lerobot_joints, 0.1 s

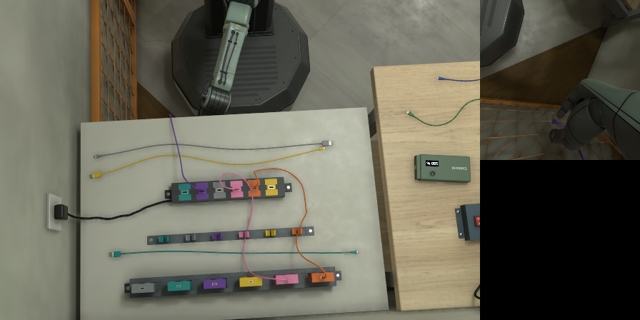R joints 17 -9 96 -18 -65 -79, 420 -218 548, -3 -83 -56, 51 47 -72, 14, tips 19 33 149, 20 80 150, 8 52 89, -14 49 80. Torso joints 522. Base. Camera 865 -55 2269, -20 1 -98, 5 100 0
{"j1.pos": 17.0, "j2.pos": -8.7, "j3.pos": 95.6, "j4.pos": -18.0, "j5.pos": -64.6, "j6.pos": -79.4, "grip.pos": 12, "thumb_x.pos": 19.0, "thumb_y.pos": 32.6, "thumb_z.pos": 148.8, "index_x.pos": 20.2, "index_y.pos": 80.0, "index_z.pos": 150.0, "middle_x.pos": 8.3, "middle_y.pos": 51.9, "middle_z.pos": 89.5, "ring_x.pos": -13.5, "ring_y.pos": 48.6, "ring_z.pos": 79.8, "t1.pos": 522.3, "forward.pos": 0.0, "left.pos": 0.0, "turn_left.pos": 0.0}

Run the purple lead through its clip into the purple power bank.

{"j1.pos": 17.0, "j2.pos": -8.7, "j3.pos": 95.6, "j4.pos": -18.0, "j5.pos": -64.6, "j6.pos": -79.4, "grip.pos": 6, "thumb_x.pos": 20.0, "thumb_y.pos": 38.6, "thumb_z.pos": 148.8, "index_x.pos": 21.2, "index_y.pos": 75.0, "index_z.pos": 150.0, "middle_x.pos": 8.2, "middle_y.pos": 52.0, "middle_z.pos": 89.7, "ring_x.pos": -13.6, "ring_y.pos": 48.6, "ring_z.pos": 79.9, "t1.pos": 522.3, "forward.pos": 0.2, "left.pos": 0.0, "turn_left.pos": 0.0}
